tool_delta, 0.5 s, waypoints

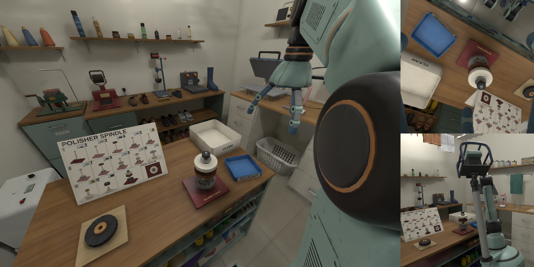R 238 175 376, 0 100 0, -87 0 -50, 142, tips 0 -81 147, 70 41 147, -70 41 147. Base. Camera 613, 0 54 84, 100 0 0

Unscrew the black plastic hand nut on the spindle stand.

R458540543500501597462t500518500i479488500m521488500 B500500500
